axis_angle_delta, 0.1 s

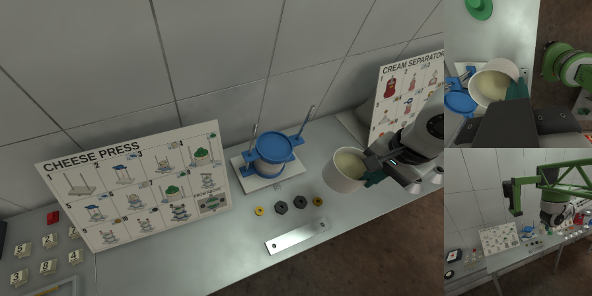R 584 -233 212, 0 0 -100, -98 -18 0, 5. Base. Camera 508 169 668, 52 -20 -83, -36 -93 0

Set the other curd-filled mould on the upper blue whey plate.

position: 1.4 5.2 1.7; rotation: -0.25 -0.65 0.71 0.7; gripper: 0.0
base: 0.0 0.0 0.0
